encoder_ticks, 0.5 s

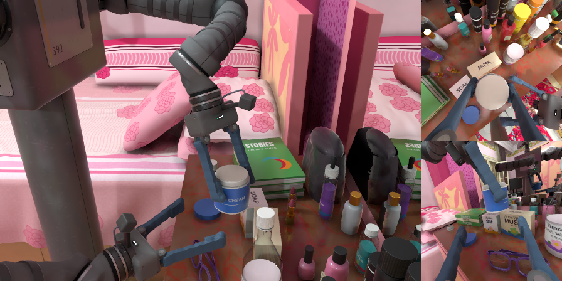R joints 23 62 -84 107 45 46 151, 410 -147 100, 64 76 0, 76 -64 1, 124. L joints 80 11 -97 106 -149 88 41, 474 -109 173, 34 -23 -91, -56 -83 0, 70. Camera 566 -723 598, -19 87 -46, 98 21 -1
2306,2753,1091,3266,2560,2570,3770,124,2963,2169,942,3259,347,3051,2519,70

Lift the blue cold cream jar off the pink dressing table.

2306,2753,1091,3266,2561,2570,3769,124,2958,2077,849,3269,308,3021,2661,60
